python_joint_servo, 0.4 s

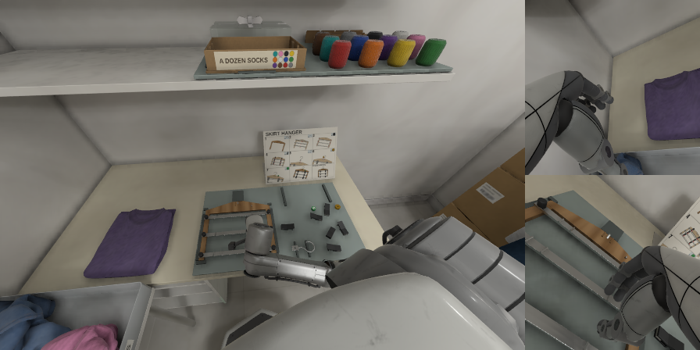R joints 1 24 -50 120 -20 -90 72, 437 -160 832, 0 0 -100, 94 -34 0, 36, tips 14 25 134, 25 77 136, 7 77 136, -11 43 71. L joints 1 76 12 136 65 -82 42, 495 450 1172, 0 0 -100, -100 0 0, 104, tips 9 10 133, 25 -112 135, 6 -113 135, -11 -113 131. Torso joints 836. Base. Head -29 46. Camera 124 -37 1536, 61 -34 -72, -48 -88 0
right.servo_j([0.010, 0.413, -0.869, 2.096, -0.347, -1.578, 1.249])
right.gripper.move(0.036)
right.move_thumb(0.014, 0.025, 0.134)
right.move_index(0.025, 0.077, 0.136)
right.move_middle(0.007, 0.077, 0.136)
right.move_ring(-0.011, 0.043, 0.071)
left.servo_j([0.026, 1.335, 0.218, 2.365, 1.133, -1.431, 0.734])
left.gripper.move(0.104)
left.move_thumb(0.009, 0.010, 0.133)
left.move_index(0.025, -0.112, 0.135)
left.move_middle(0.006, -0.113, 0.135)
left.move_ring(-0.011, -0.113, 0.131)
torso.move(0.836)
base.move(0.000, 0.000, 0.000)
head.move(-0.499, 0.798)

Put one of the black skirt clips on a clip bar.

right.servo_j([-0.090, 0.555, -0.726, 2.154, -0.281, -1.508, 1.277])
left.servo_j([0.025, 1.334, 0.217, 2.365, 1.131, -1.430, 0.733])
